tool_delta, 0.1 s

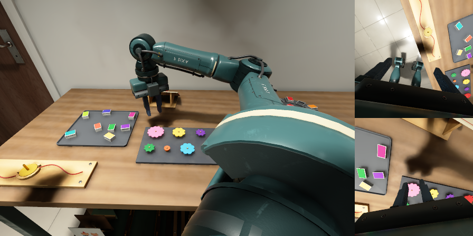R -82 316 466, 5 100 -1, 89 -4 45, 29. L -352 168 164, 0 100 0, 59 0 81, 110. Base. Head -54 37. Camera 393, 0 60 80, 100 0 0

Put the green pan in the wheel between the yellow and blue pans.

R516447497502501513501 L500500500 B500500500
